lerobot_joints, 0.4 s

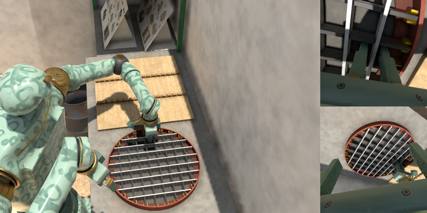R joints 131 47 -84 120 156 -106 49, 370 -129 311, 10 26 -96, -89 45 3, 110. L joints 78 55 -76 112 114 -112 112, 451 260 24, 0 1 -100, -34 94 1, 20. Torso joints 301. Base. Camera 612 -595 1176, -9 67 -74, 98 17 3
{"right_j1.pos": 131.0, "right_j2.pos": 46.8, "right_j3.pos": -83.8, "right_j4.pos": 119.8, "right_j5.pos": 156.0, "right_j6.pos": -106.0, "right_j7.pos": 48.9, "right_grip.pos": 100, "left_j1.pos": 77.5, "left_j2.pos": 54.9, "left_j3.pos": -76.3, "left_j4.pos": 112.4, "left_j5.pos": 113.6, "left_j6.pos": -111.6, "left_j7.pos": 112.0, "left_grip.pos": 18, "t1.pos": 301.1, "forward.pos": 0.0, "left.pos": 0.0, "turn_left.pos": 0.0}

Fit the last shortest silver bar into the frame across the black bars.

{"right_j1.pos": 131.0, "right_j2.pos": 46.8, "right_j3.pos": -83.8, "right_j4.pos": 119.9, "right_j5.pos": 156.0, "right_j6.pos": -106.0, "right_j7.pos": 48.9, "right_grip.pos": 100, "left_j1.pos": 84.0, "left_j2.pos": 55.8, "left_j3.pos": -76.7, "left_j4.pos": 114.3, "left_j5.pos": 121.6, "left_j6.pos": -116.3, "left_j7.pos": 115.6, "left_grip.pos": 54, "t1.pos": 301.1, "forward.pos": -0.1, "left.pos": 0.0, "turn_left.pos": 0.0}
